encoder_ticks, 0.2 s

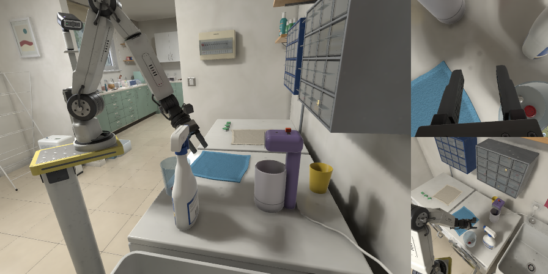R joints 25 17 141 72 -36 161, 395 -247 164, 19 -70 -69, -98 -15 -12, 36. Camera 92 -811 424, 48 81 -33, 85 -52 -5
2330,2246,3655,2862,1642,3878,36

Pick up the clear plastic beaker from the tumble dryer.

2276,2255,3652,3083,1575,3839,36
